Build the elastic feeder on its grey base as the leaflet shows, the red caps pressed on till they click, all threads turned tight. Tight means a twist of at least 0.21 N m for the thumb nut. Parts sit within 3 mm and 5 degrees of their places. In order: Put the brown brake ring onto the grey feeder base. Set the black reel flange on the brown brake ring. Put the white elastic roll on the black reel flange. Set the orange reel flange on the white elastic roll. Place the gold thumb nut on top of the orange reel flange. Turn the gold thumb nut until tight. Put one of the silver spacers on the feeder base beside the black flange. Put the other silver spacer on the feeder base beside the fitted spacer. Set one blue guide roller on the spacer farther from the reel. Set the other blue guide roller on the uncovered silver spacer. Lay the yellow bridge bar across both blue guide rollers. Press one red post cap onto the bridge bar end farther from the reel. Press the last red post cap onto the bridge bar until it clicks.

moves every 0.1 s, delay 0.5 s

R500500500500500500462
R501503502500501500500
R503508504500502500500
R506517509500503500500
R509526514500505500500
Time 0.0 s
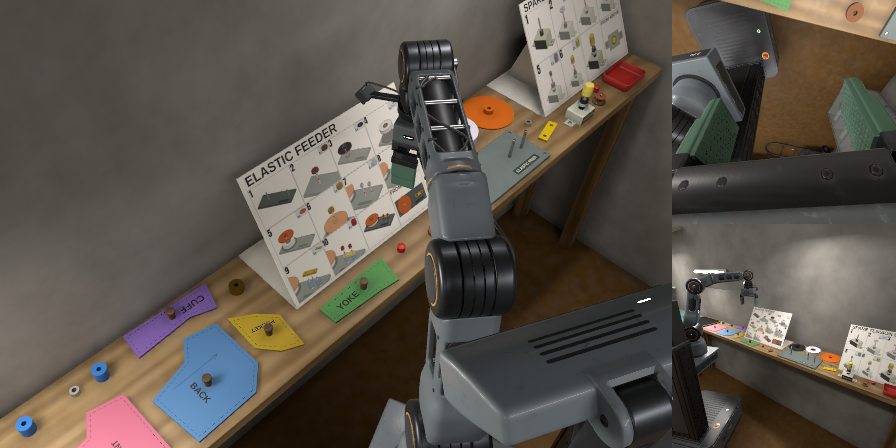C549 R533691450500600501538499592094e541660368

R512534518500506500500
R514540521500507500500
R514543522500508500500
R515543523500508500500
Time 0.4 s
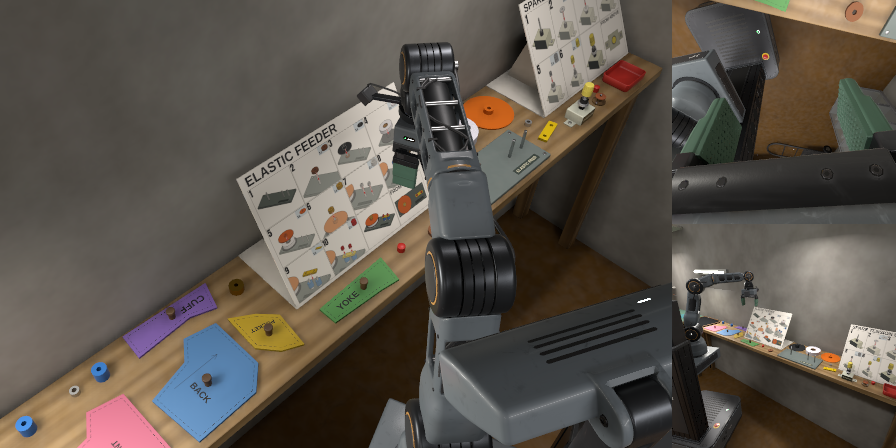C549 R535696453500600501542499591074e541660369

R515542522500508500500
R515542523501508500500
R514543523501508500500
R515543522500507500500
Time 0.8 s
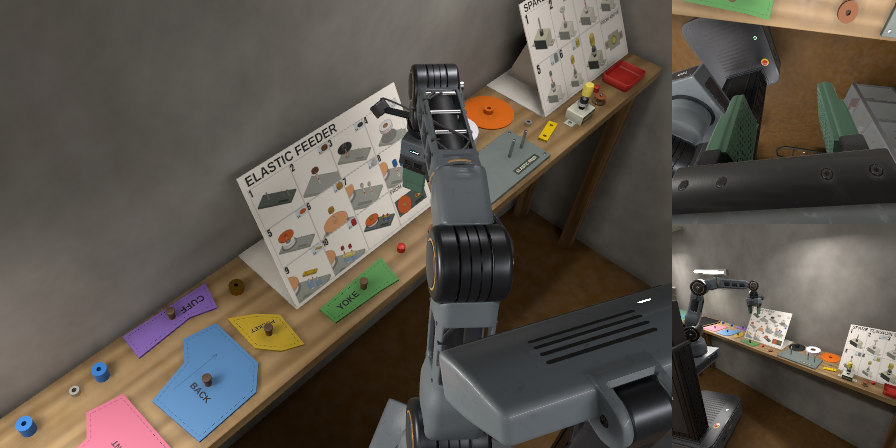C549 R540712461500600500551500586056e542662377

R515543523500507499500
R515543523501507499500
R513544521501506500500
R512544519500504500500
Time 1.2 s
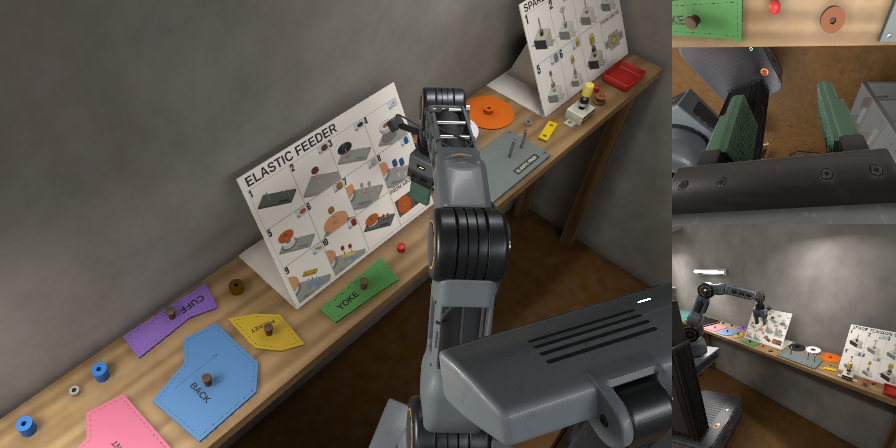C549 R546731471500600500561500579056e544667388

R510543515500503500500
R506540510501502500500
R503531505501502500500
R501522502
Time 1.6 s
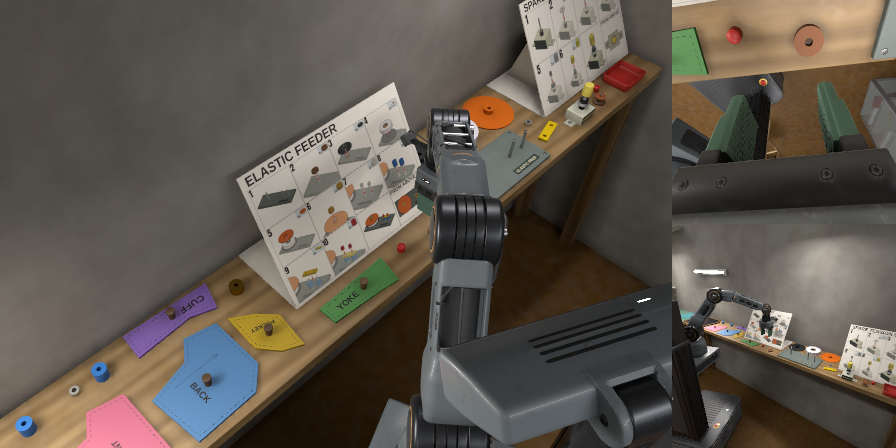C549 R553753482500600500569500572056e547675401

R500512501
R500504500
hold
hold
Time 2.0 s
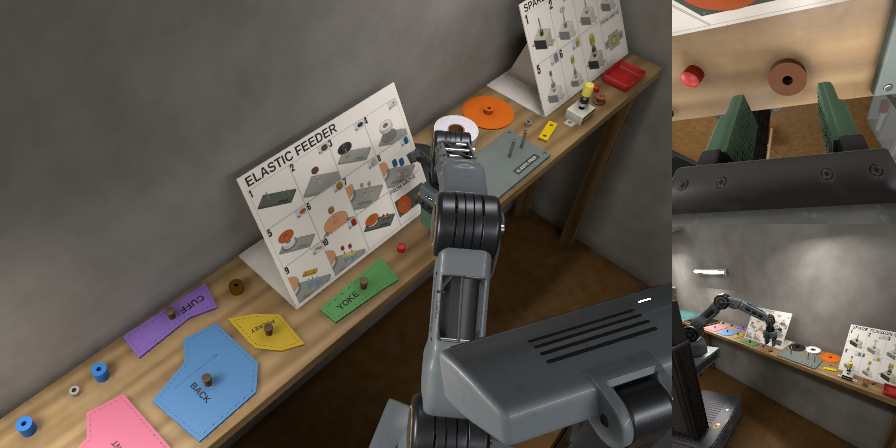C549 R556768486500600500571500570056e548684409

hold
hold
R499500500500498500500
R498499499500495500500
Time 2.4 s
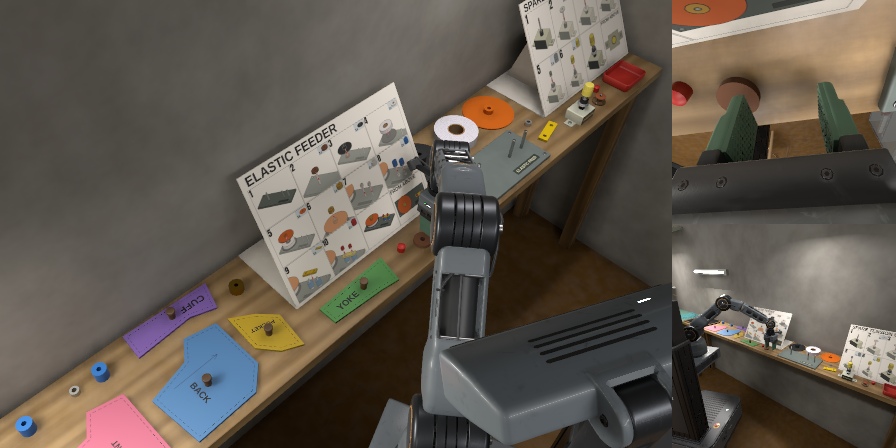C549 R556770486500600500571500570056e549685410

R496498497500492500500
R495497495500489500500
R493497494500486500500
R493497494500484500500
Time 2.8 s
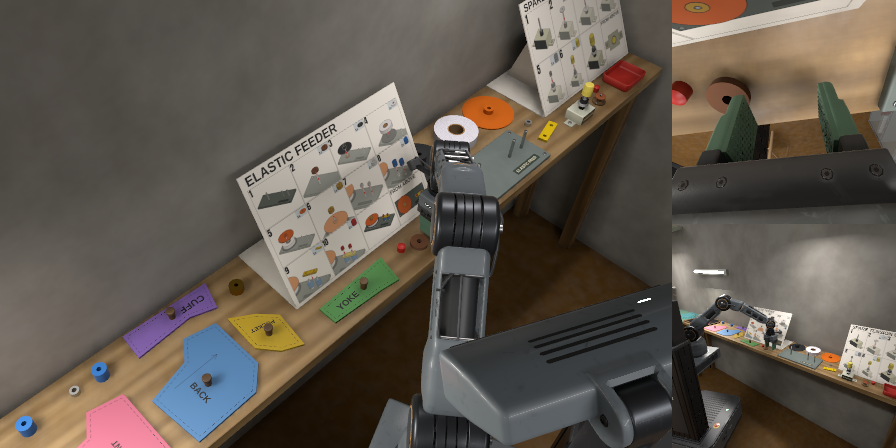C549 R556770486500600500570500571056e549685410

R493498494500483500500
R493498494500483500500
R492498494500483500500
R492498494500483500500
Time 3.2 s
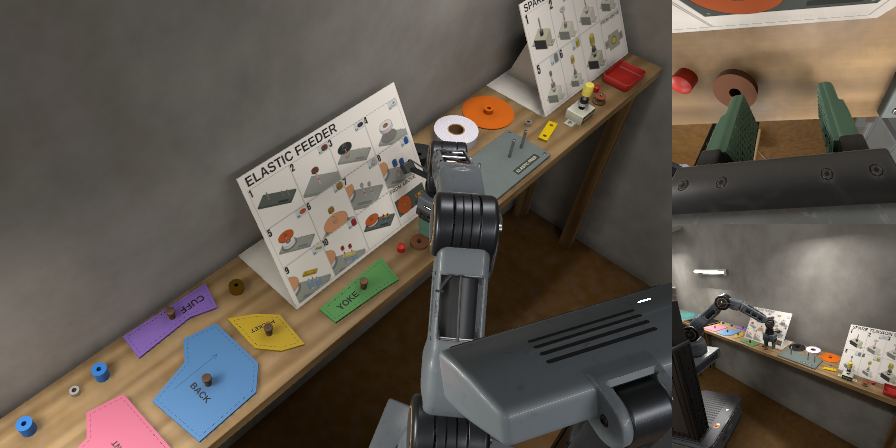C549 R553769484500600500555500583056e548683408

R493498494500483500500
R493498494500484500500
R493500494500485500500
R493501495500487500500
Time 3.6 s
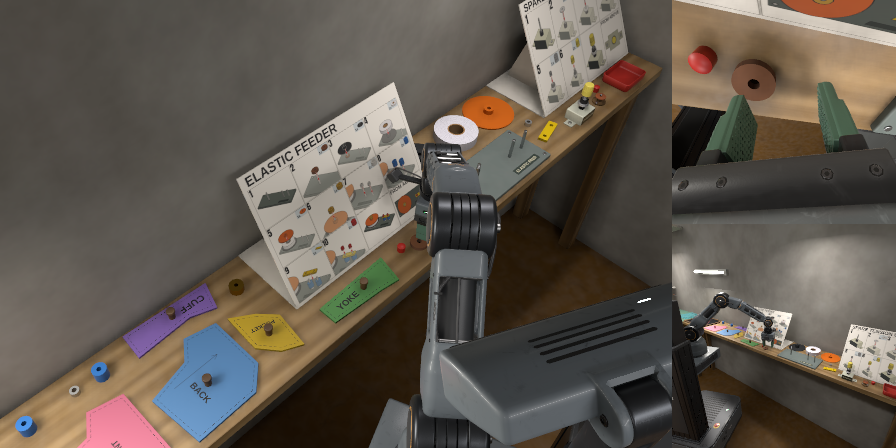C549 R550769481500600500532500595056e546680406

R495503496500491500500
R497506498500495500500
R499505499
R500502499500499500500
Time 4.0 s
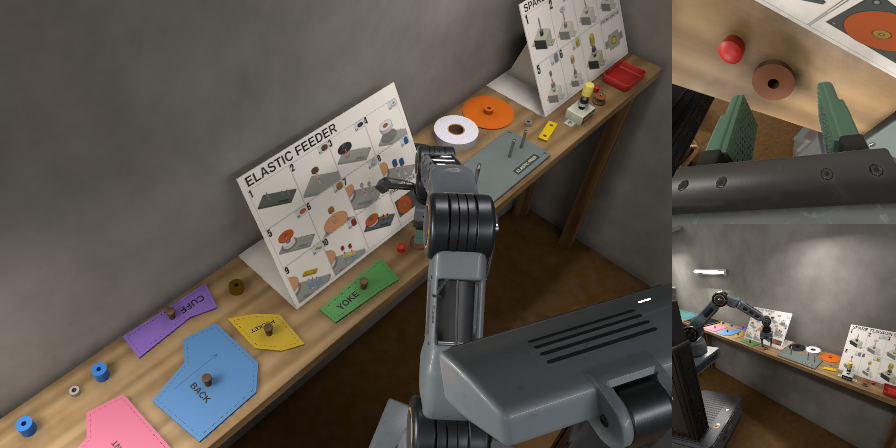C549 R547768479500600500510500599056e545678404

hold
hold
R500503500
R499506500
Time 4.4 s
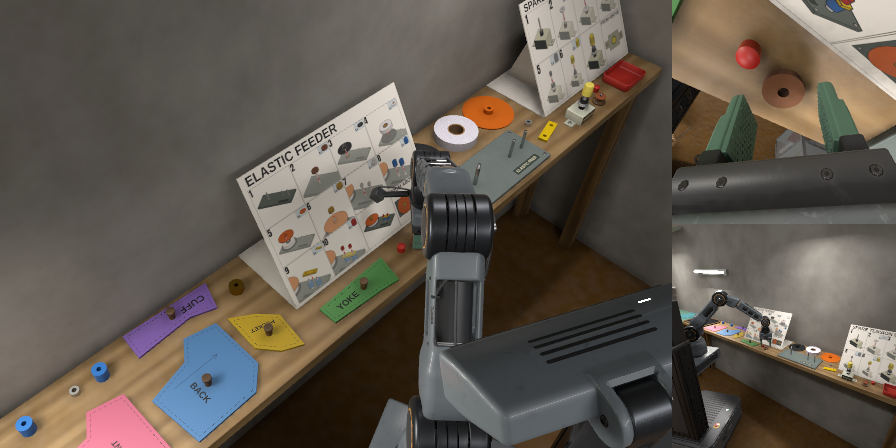C549 R546770477500600500501500600056e544678404

R499509500
R500510500
R500509500
R500506500
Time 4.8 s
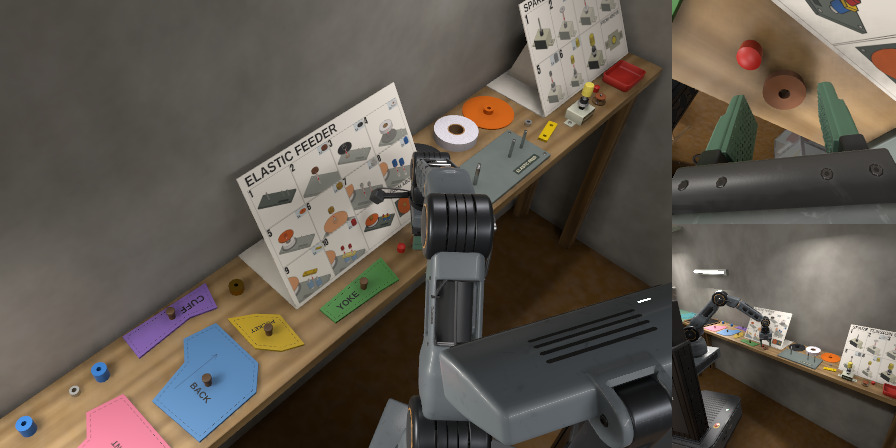C549 R546771477500600500500500600056e544678404

R500504500
hold
hold
R500500500500500501460
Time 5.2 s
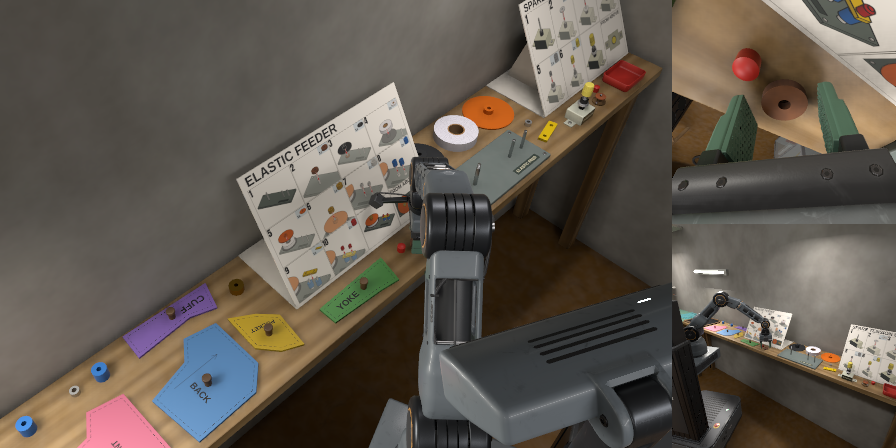C549 R545775477500600500500500600056e544680406

R500500500500500501460
R500500500500500500460
R500500500500500499460
R500500500500500500460
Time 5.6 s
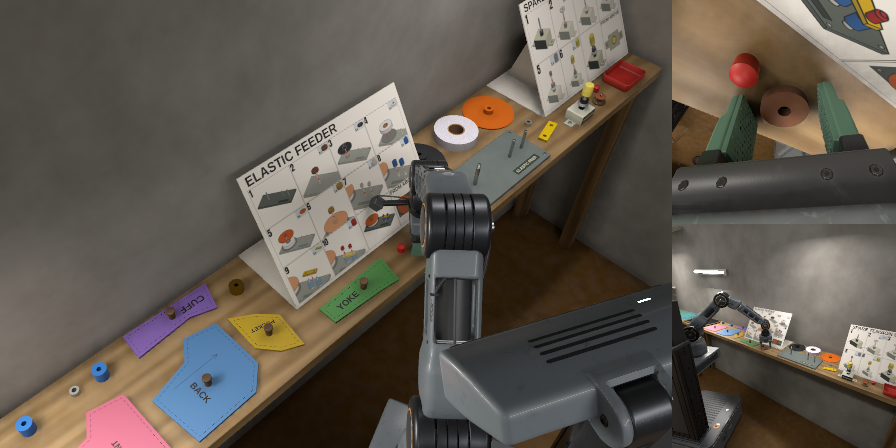C549 R545776477500600500500500600056e544680406

R500500500500500500490
R500500500500500500490
R499500500500500500490
hold
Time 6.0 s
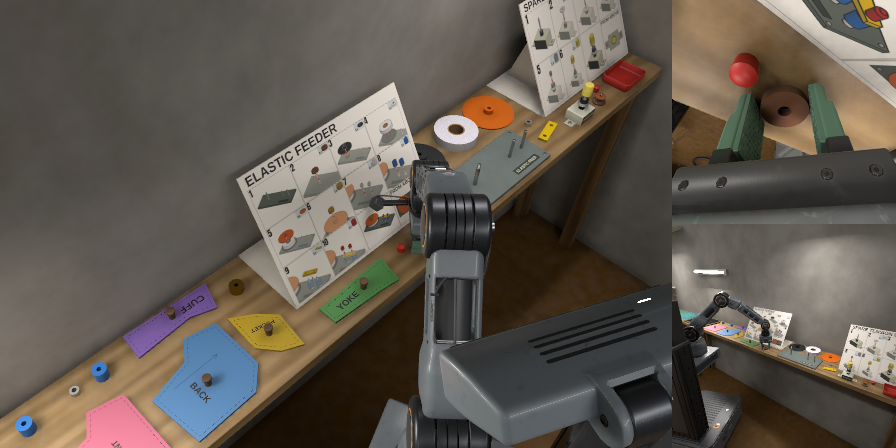C549 R546776477500600500500500600039e544680406

hold
hold
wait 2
R500493500
R501484500500501500500
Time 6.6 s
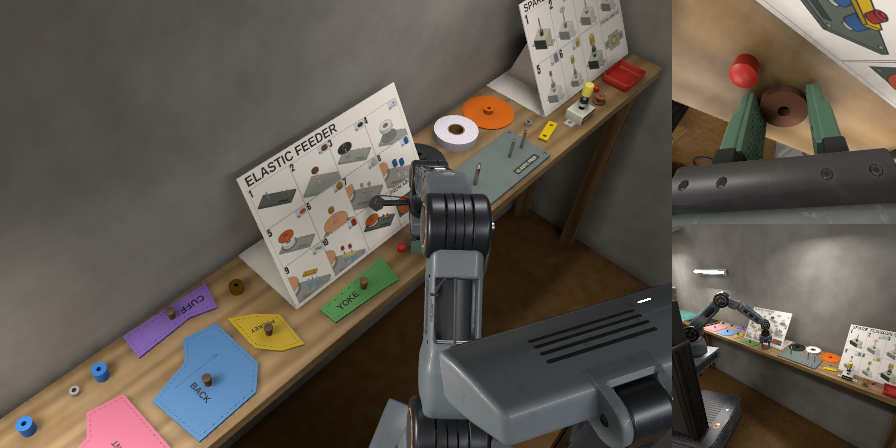C549 R545776477500600500500500600039e544680406

R503475496500504500500
R507471490500508500500
R513473481500512500500
R517479474499515500500
R518485473499516500500
R518488474499518500500
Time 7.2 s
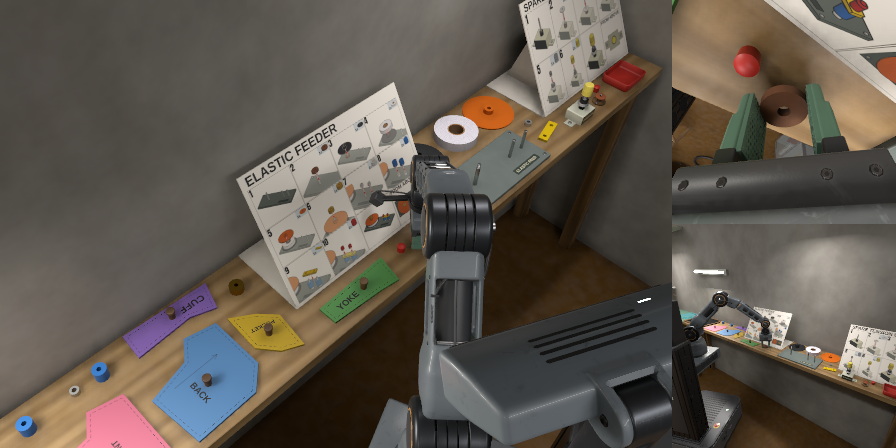C549 R546769477500600500503500600039e544678403

R518489474499518500500
R517489475500518500500
R516490476500518500500
R516490477499518500500
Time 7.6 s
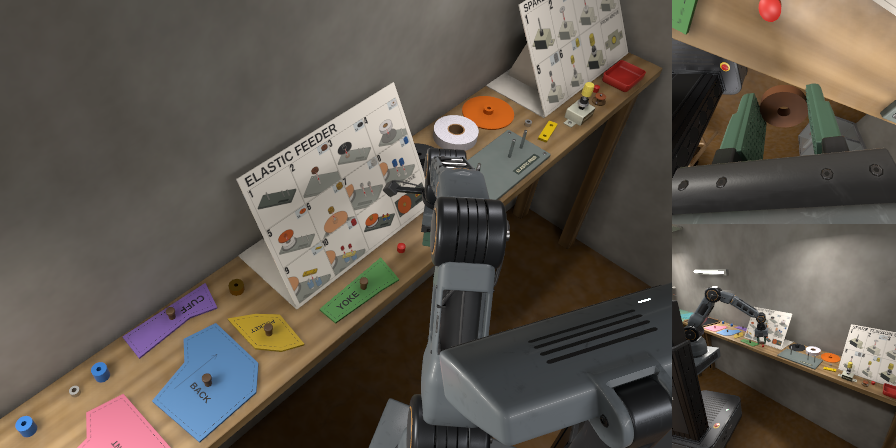C549 R554759465500600500528500596039e546670393

R516490477499518499500
R515490477500518499500
R515489476500518500500
R516489476499518500500
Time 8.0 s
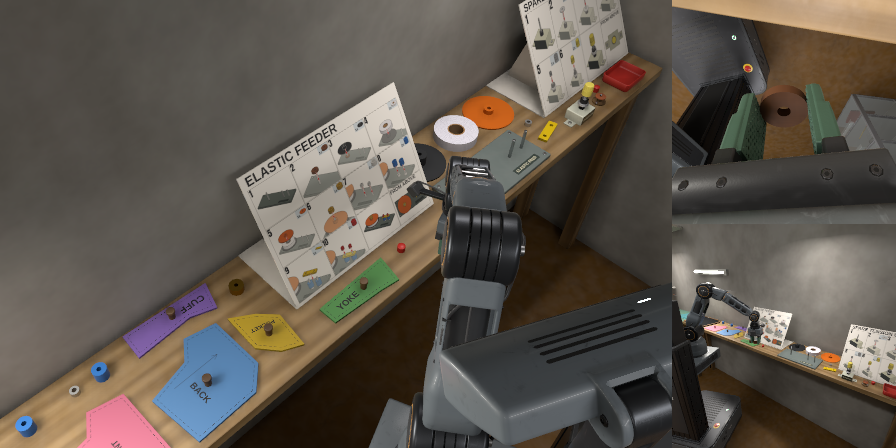C549 R560755456499600501550500586039e548665383

R516489476499518500500
R516490476500518500500
R515493478500516500500
R513498481499513500500
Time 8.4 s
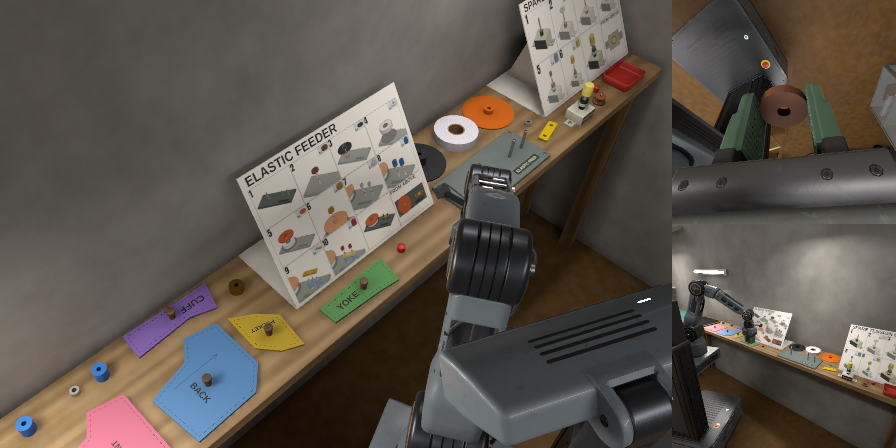C549 R568750444500600501575500566039e549661373

R509506488499509500500
R504511494500505499500
R501508499
hold
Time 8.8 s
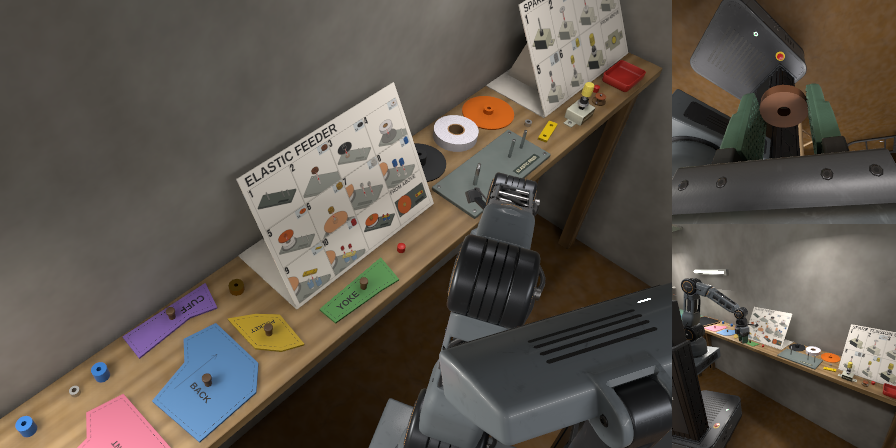C549 R575746435500600501588500547039e548659364

hold
hold
B500500502
B502500507
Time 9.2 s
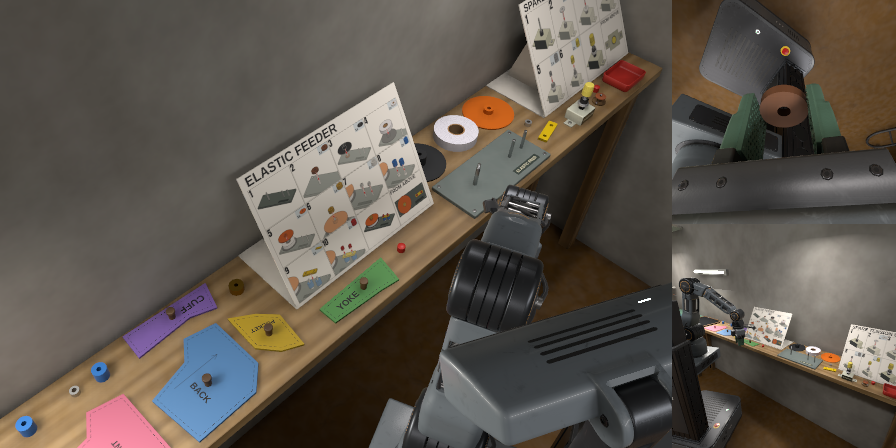C549 R577750432500600500592500539039e548659363

B503500515
R499500500 B505500523
B507500530
R499500500 B508500537
B509500544
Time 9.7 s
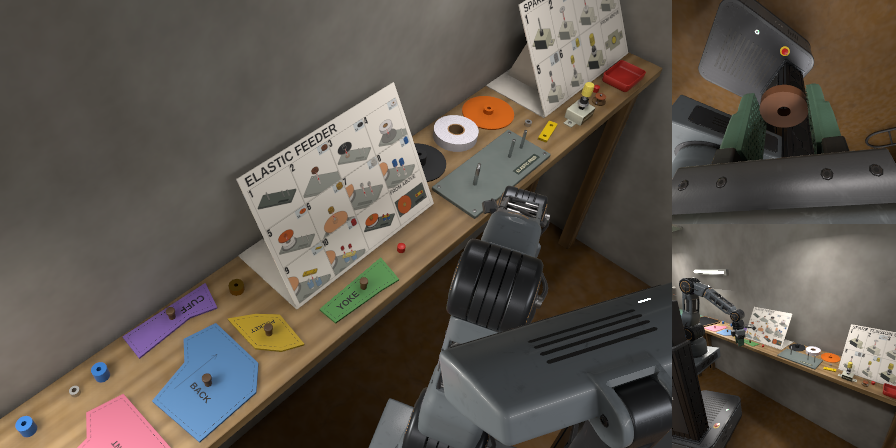C549 R576749432500600500592500540039e548659364

B511501550
R499500500 B513501556
B514501560
B515501565
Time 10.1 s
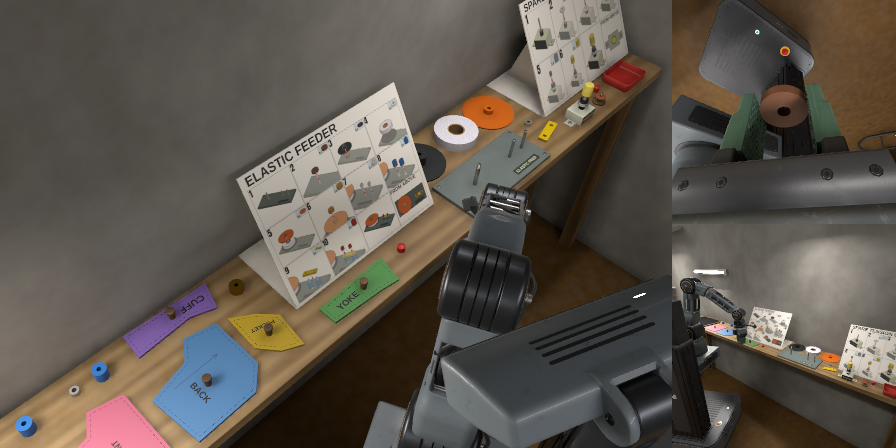C549 R566749434500600500588500548039e544659364

B516501570
B516501574
B517501576
B518501579
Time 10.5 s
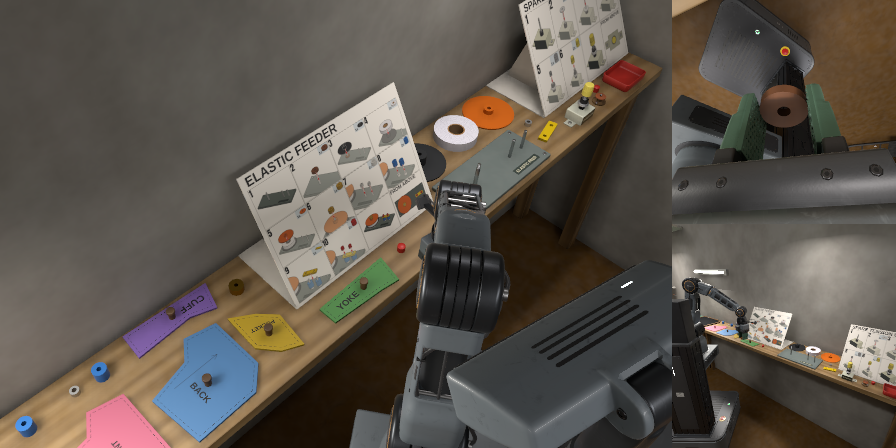C549 R545749436500600500579500562039e535659363

R499500500 B518501581
B518502583
B519502583
B519502582
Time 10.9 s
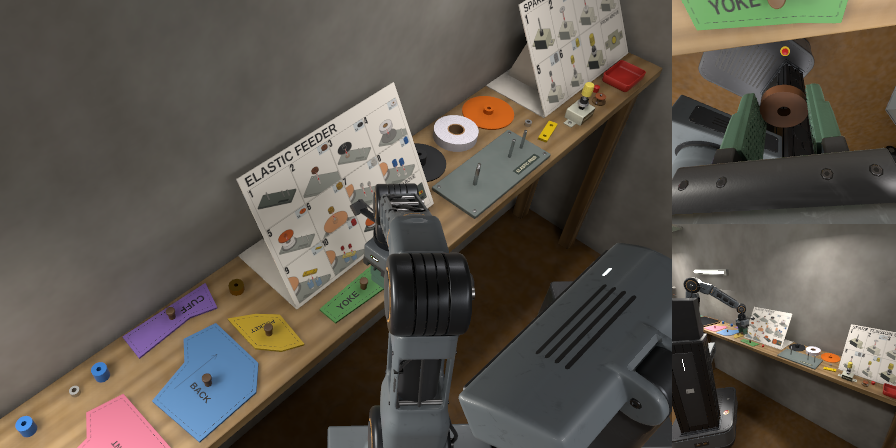C549 R515749433500600500561500580039e525659360

B518502580
B517502579
B517502575
B517501572
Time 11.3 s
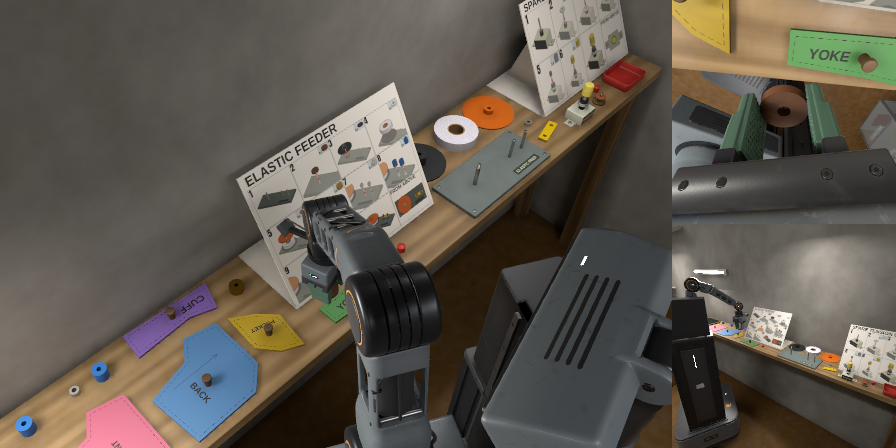C549 R489750423500600500541500591039e514659354

B516501569
B514501565
B513501561
B512501555
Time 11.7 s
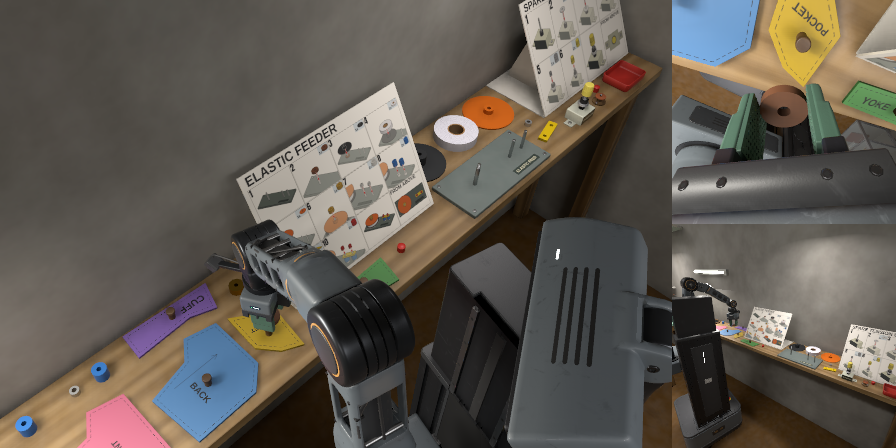C549 R465750407500600500518500598039e506659345

B511501549
B510501542
B508501536
B506501529
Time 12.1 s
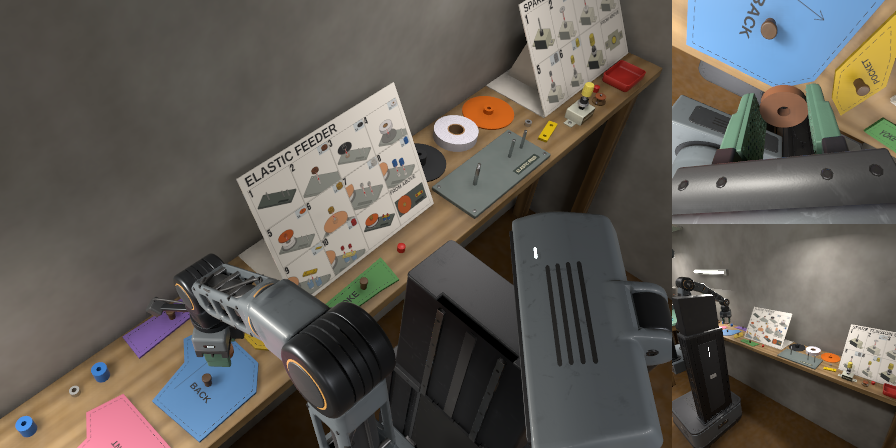C549 R446750387500600500496500600039e501659337

R501500501 B505501522
B503501514
B501501507
B498501501
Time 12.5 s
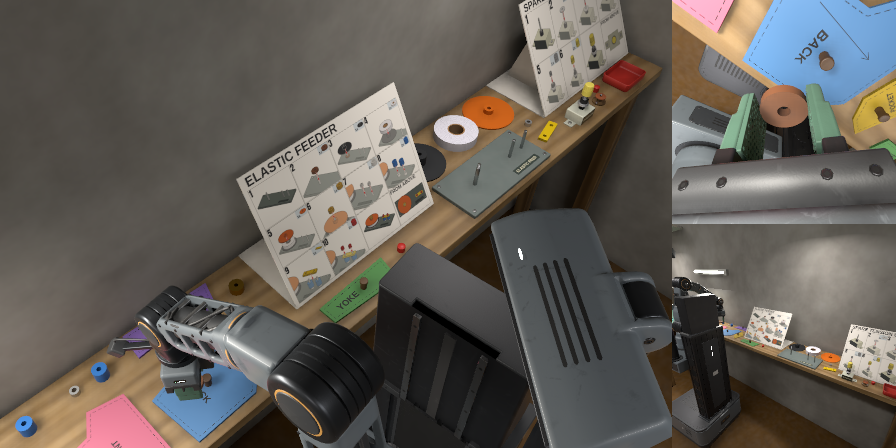C549 R438750374500600500483500599039e498659331

B492501498
B484501495
R501499501499501500500 B477501495
B470500495
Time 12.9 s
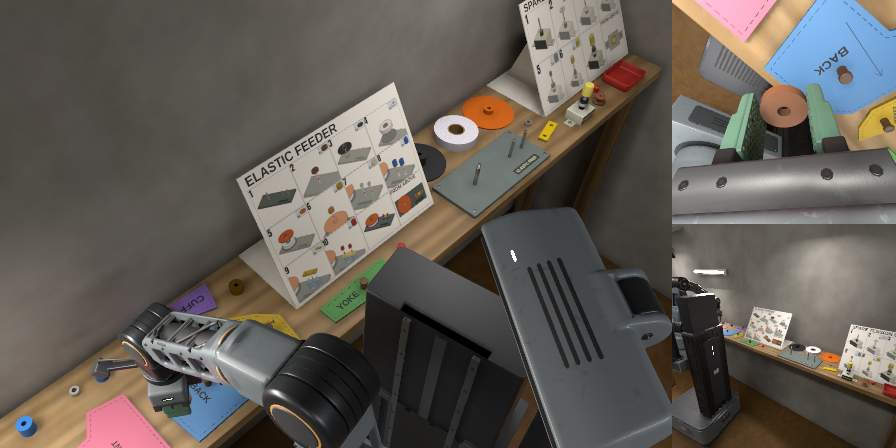C549 R437750371500600500480500598039e498659329

R500500501500500500500 B464500494
B457501490
R500500500 B451501486
B446501486
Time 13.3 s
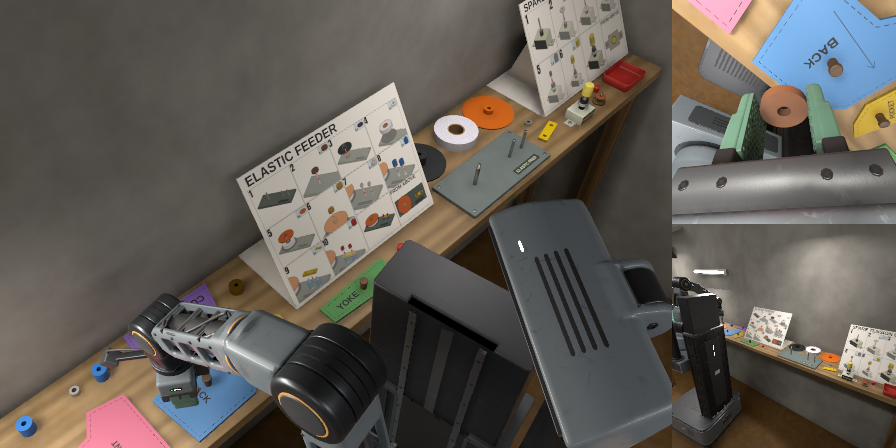C549 R441749378500600500483500599039e501659335

B442501485
B438501482
B434501481
B432501480
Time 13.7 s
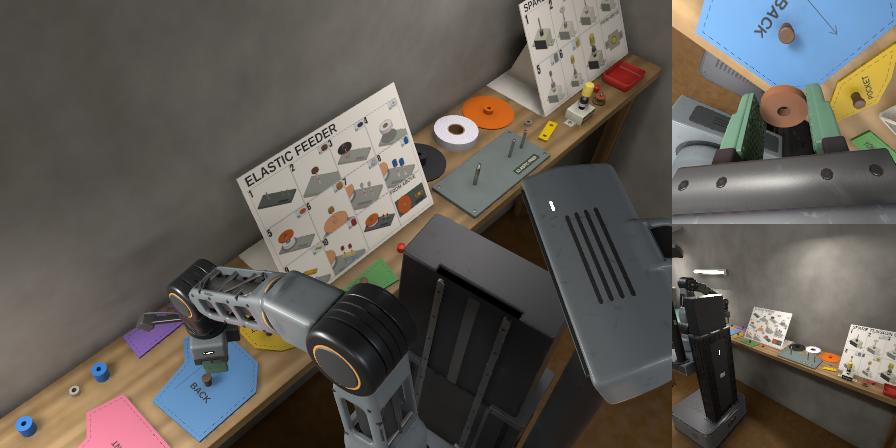C549 R454749396500600500487500599039e512659350

B431501479
B430501478
B429501478
B430501478
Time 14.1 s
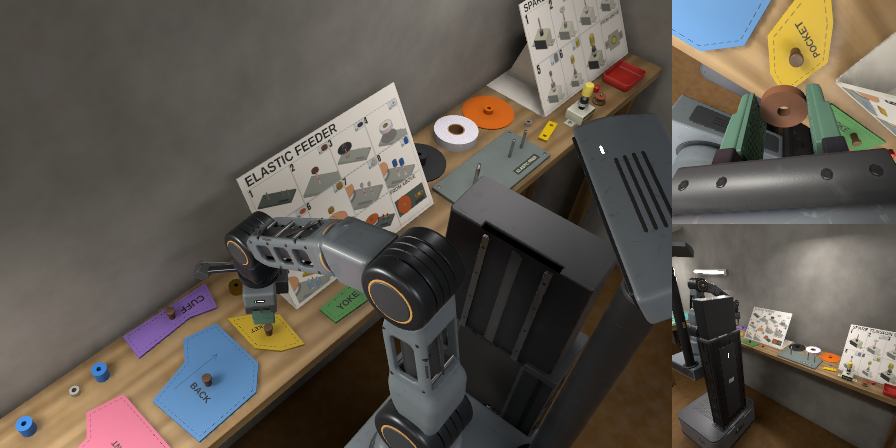C549 R474749422500600500493500600039e529659373

B432501478
B434501478
B437501479
R500500500 B441500480
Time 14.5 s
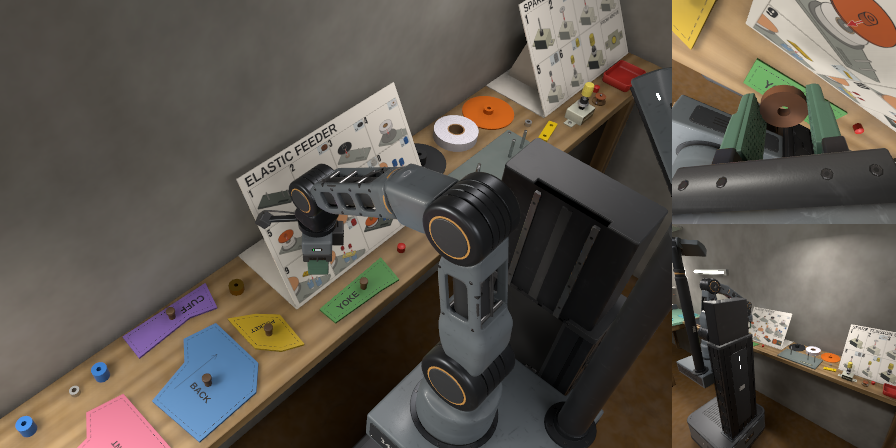C549 R499749449500600500500500600039e550659397

B446500482
B450500482
R499500499 B456500483
B462500486
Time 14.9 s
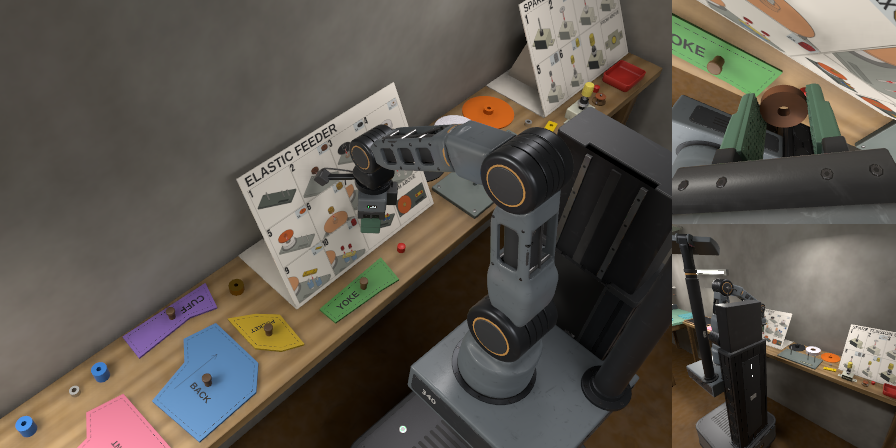C549 R524749474500600500506500600039e572659418

B469500489
B476500491
B483500494
B490500496
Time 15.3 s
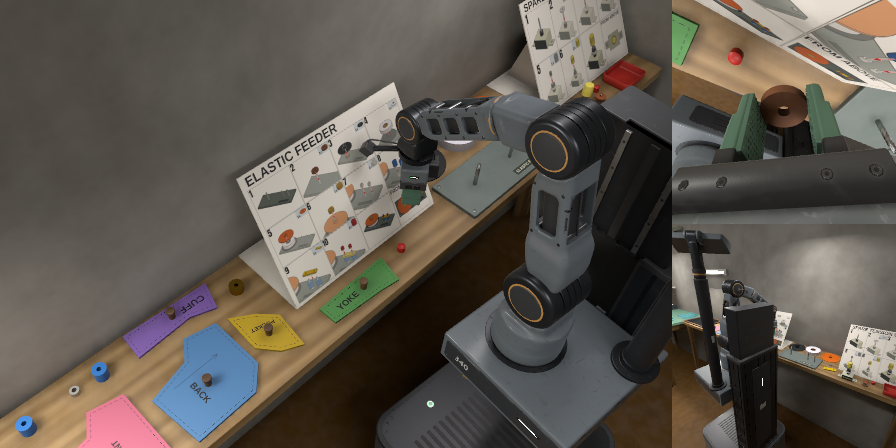C549 R544749492500600500511500599039e589659433

hold
hold
hold
hold
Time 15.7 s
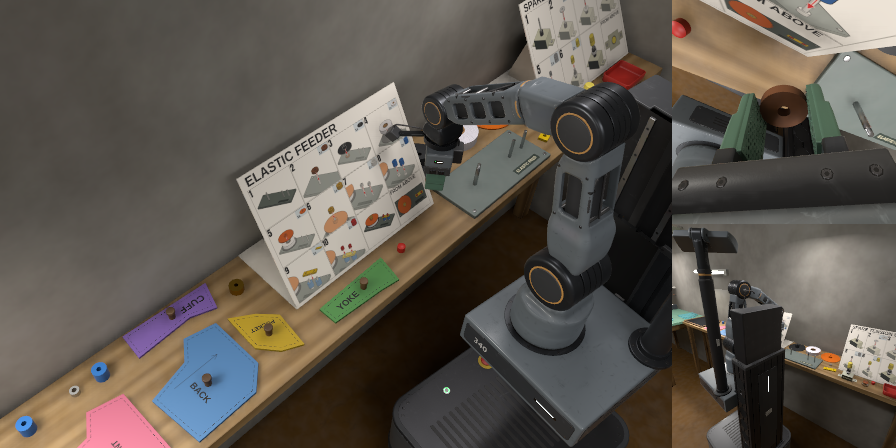C549 R555749500500600500514500599039e598659441

hold
R502500502500502500500
R506500504500505500500
R512500508500509500500
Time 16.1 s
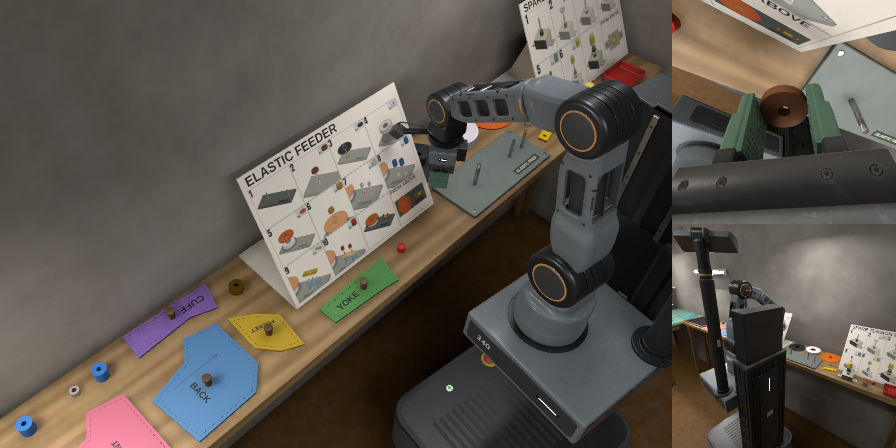C549 R555749501500600500514500599039e599659441

R517500513500512500500
R520500516500515500500
R522500517500517499500
R524500518501518499500
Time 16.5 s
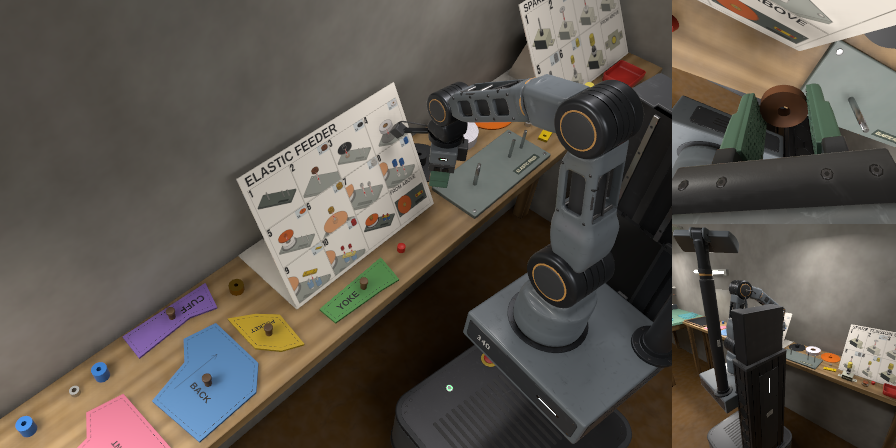C549 R557750502500600500520500598039e599659441

R524500518501517500500
R524500518500517500500
R523500518500517500500
R521502516500514499500
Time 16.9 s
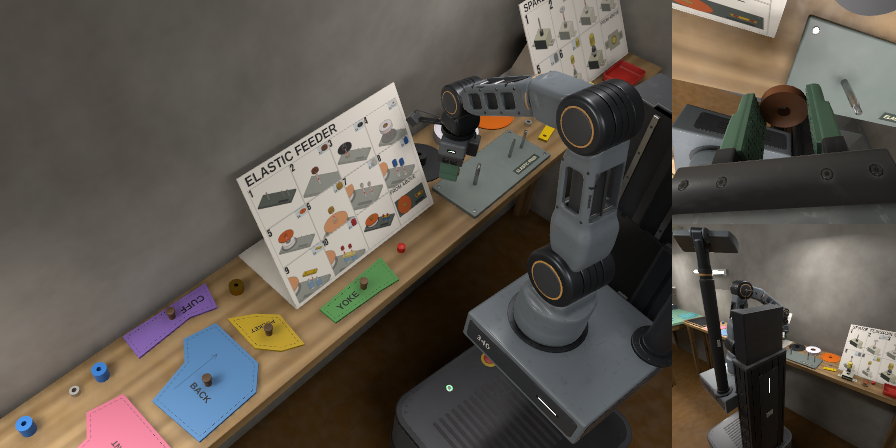C549 R566749509500600500542500591039e600659443

R518505514500510499500
R512510509501507500500
R506512504501504500500
R501508501500502500500
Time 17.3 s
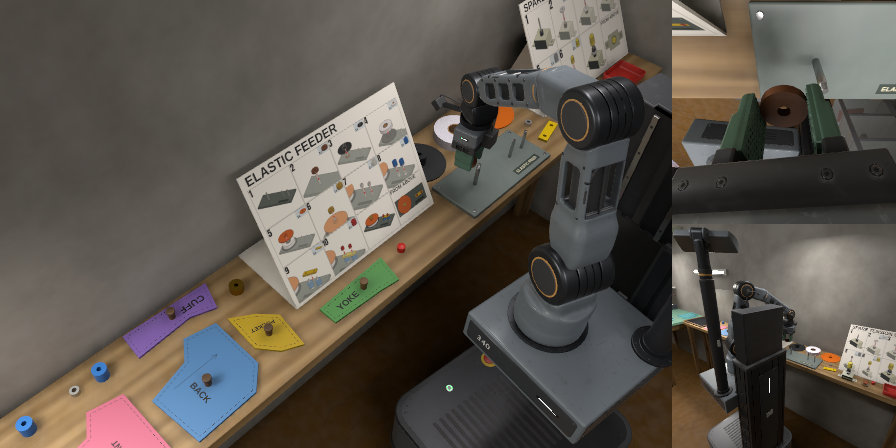C549 R575750516499600500562500578039e601660447

R500502500
hold
hold
R500501500
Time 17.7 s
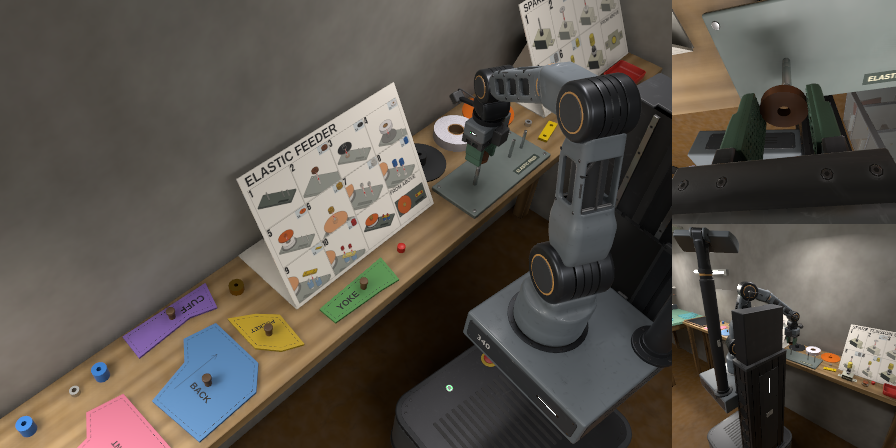C549 R581753521500600501571500571039e601661451

R501503499
R501504499
R501503500
R500502500
R500502499
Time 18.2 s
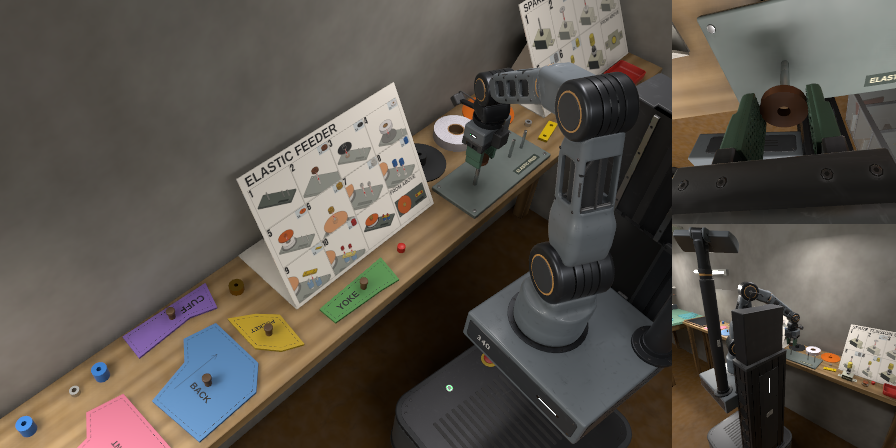C549 R581754521500600500571500570039e601661451

R500504500
R500505500
R500508500
R500511500
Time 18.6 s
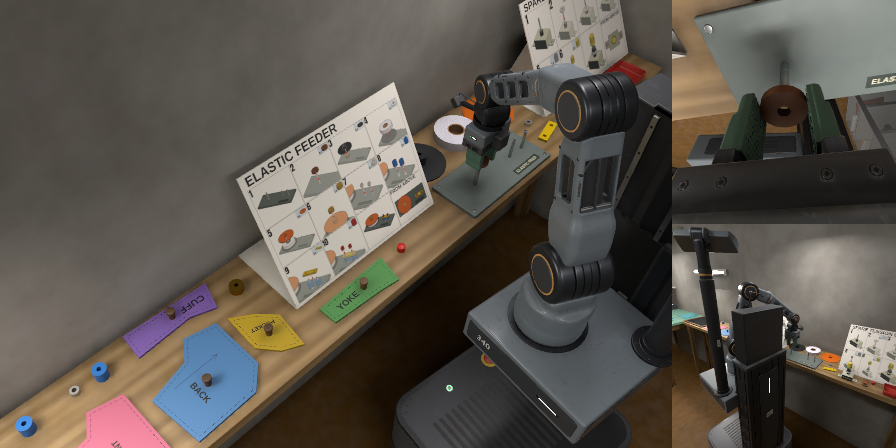C549 R581755521500600500571500570039e601661451

R500516500
R500521500
R500522500
R500520500
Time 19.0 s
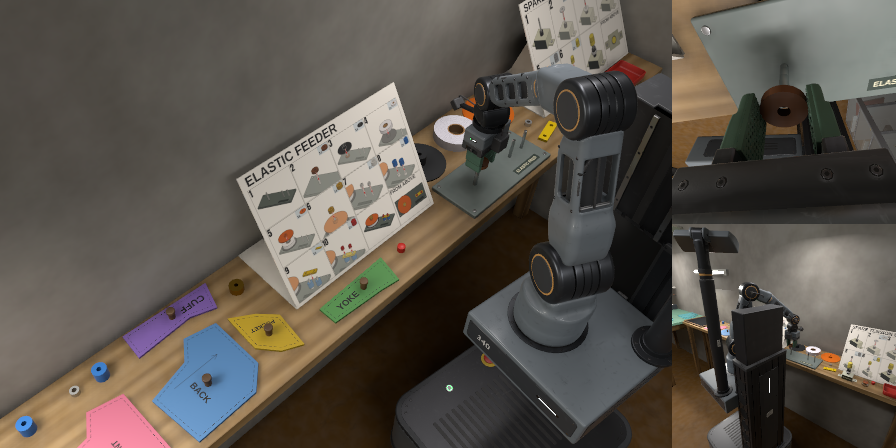C549 R581758520500600500571500570039e601661453

R500516500
R500512500
R500507500
R500504500
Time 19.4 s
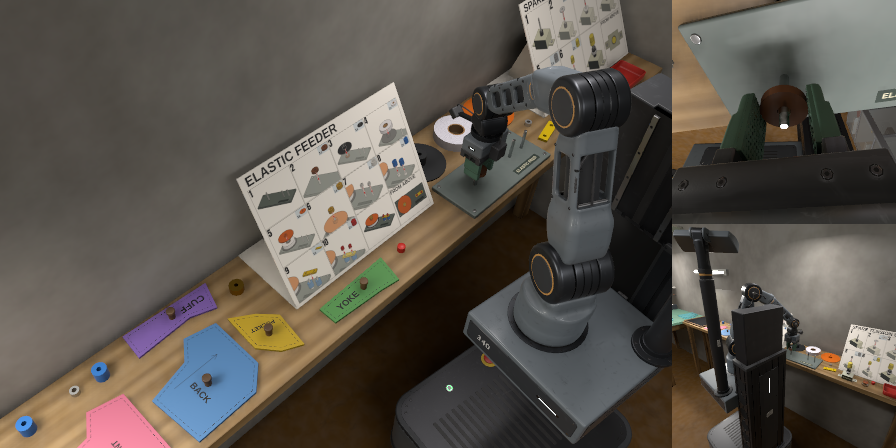C549 R581765521500600500571500570039e599663458

hold
hold
hold
R500500500500500500510
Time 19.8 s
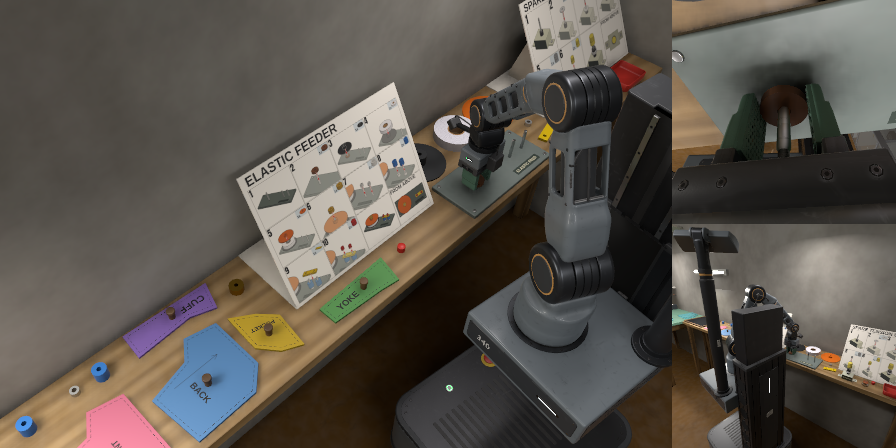C549 R581772521500600500571500570039e598665461

R500500500500500500508
hold
hold
hold
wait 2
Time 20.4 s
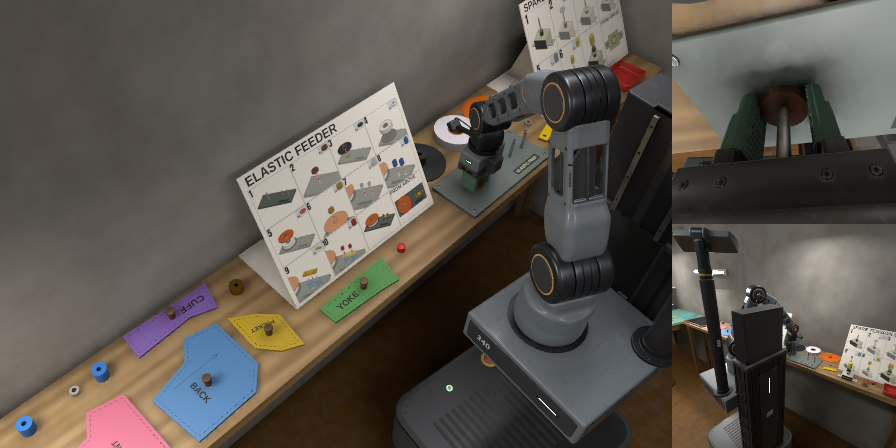C549 R581773521500600500571500570039e598665461

hold
R500493500
R500484500
R500474499
R499466500500500500505
R497466502
